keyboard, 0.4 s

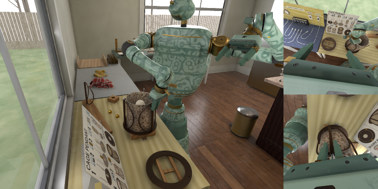R 82 472 776, -17 97 16, -68 0 -73, 20. L 370 167 664, -66 68 -33, -36 10 93, 110. Base. Camera 698, 1 45 89, 100 -2 0

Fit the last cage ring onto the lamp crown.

R> d4 r24 s3
